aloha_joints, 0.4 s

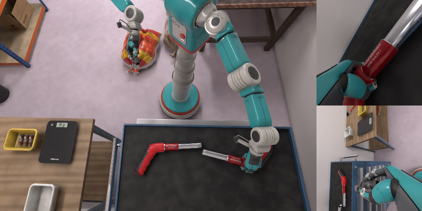R joints 108 53 -104 141 -142 46 32, 330 -3 1100, 42 91 0, 48 -22 -85, 12, tips 10 20 82, 15 39 83, 4 44 82, -7 28 37, -14 28 34. L joints 58 69 -29 24 70 -54 -17, 300 565 968, 0 0 -100, -79 -61 0, 3, tips 11 -26 78, 15 -40 80, 2 -39 79, -8 -46 79, -19 -59 72. Torso joints 405. Camera 516 388 1685, -18 -28 -94, -73 68 -6
[1.011, 1.208, -0.497, 0.424, 1.228, -0.944, -0.300, 0.05, 0.011, -0.026, 0.078, 0.015, -0.040, 0.080, 0.002, -0.039, 0.079, -0.008, -0.046, 0.079, -0.019, -0.059, 0.072, 1.882, 0.927, -1.822, 2.453, -2.476, 0.798, 0.565, 0.18, 0.010, 0.020, 0.082, 0.015, 0.039, 0.083, 0.004, 0.044, 0.082, -0.007, 0.028, 0.037, -0.014, 0.028, 0.034, 0.405]

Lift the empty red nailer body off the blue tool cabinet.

[1.032, 1.220, -0.502, 0.440, 1.215, -0.967, -0.290, 0.00, 0.014, -0.050, 0.065, 0.013, -0.021, 0.073, 0.003, -0.034, 0.079, -0.008, -0.040, 0.079, -0.018, -0.053, 0.073, 1.882, 0.929, -1.822, 2.454, -2.478, 0.797, 0.565, 0.00, 0.011, 0.032, 0.078, 0.015, 0.035, 0.081, 0.004, 0.036, 0.079, -0.007, 0.028, 0.037, -0.014, 0.028, 0.034, 0.405]
